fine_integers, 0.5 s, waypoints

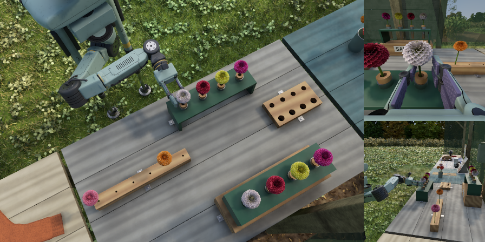R 743 60 159, 97 -18 -14, -19 -98 0, 34. Base. Camera 1174 -210 1212, -31 19 -93, 63 78 -5
74281,5984,15905,22711,-2151,19778,3400,0,0,0

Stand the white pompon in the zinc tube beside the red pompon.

73330,5975,14697,22714,-2153,19765,3400,13,11,0
